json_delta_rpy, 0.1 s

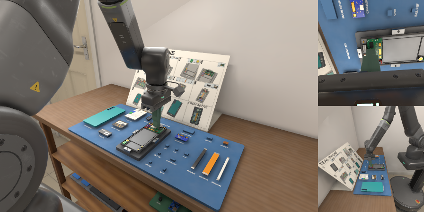R 533 47 50, 0 0 -100, -99 11 0, 0. Camera 44 -223 384, 80 43 -43, 48 -88 1

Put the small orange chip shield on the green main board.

{"arm": {"position": {"x": 3.7, "y": -18.5, "z": 1.2}, "grip": 0.19}}
